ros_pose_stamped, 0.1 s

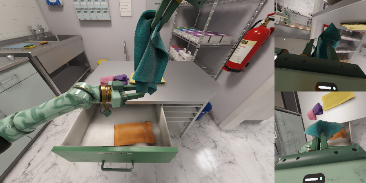R 534 -55 1202, 44 37 -82, 2 -91 -41, 5. L 527 -7 971, 37 -90 -21, 93 38 -1, 42. Base. Head 0 40. Camera 226 0 1222, 77 0 -64, 0 -100 0
right_pose: {position: {x: 0.5345, y: -0.0546, z: 1.2017}, orientation: {x: -0.952, y: 0.040, z: -0.224, w: 0.205}}
right_gripper: {position: 0.0049}
left_pose: {position: {x: 0.5274, y: -0.0072, z: 0.9709}, orientation: {x: 0.433, y: 0.648, z: -0.352, w: 0.519}}
left_gripper: {position: 0.0420}
base: {forward: 0.0000, left: 0.0000, turn_left: 0.000}
head: {pan: 0.000, tilt: 0.697}

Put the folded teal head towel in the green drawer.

right_pose: {position: {x: 0.5344, y: -0.0546, z: 1.2019}, orientation: {x: -0.952, y: 0.041, z: -0.224, w: 0.205}}
right_gripper: {position: 0.0038}
left_pose: {position: {x: 0.5282, y: -0.0071, z: 0.9703}, orientation: {x: 0.433, y: 0.648, z: -0.352, w: 0.519}}
left_gripper: {position: 0.0340}
base: {forward: 0.0002, left: 0.0000, turn_left: 0.000}
